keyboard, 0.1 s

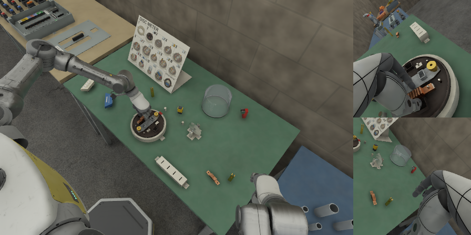R 251 732 170, 0 100 0, 23 0 97, 54, tips 11 2 134, 16 99 135, 7 47 80, -11 43 71. L -174 981 629, 1 100 1, -75 0 66, 12, tips 15 -31 134, 17 -70 136, 7 -47 71, -11 -46 64. Base. Camera 1044, 0 84 54, 100 -1 0

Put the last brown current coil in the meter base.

R> a3 f10 w6 e1 x12 thumb 1 3 0 index 0 -3 0 L> a2 r9 w1 x1 middle 0 0 2 ring 0 0 2
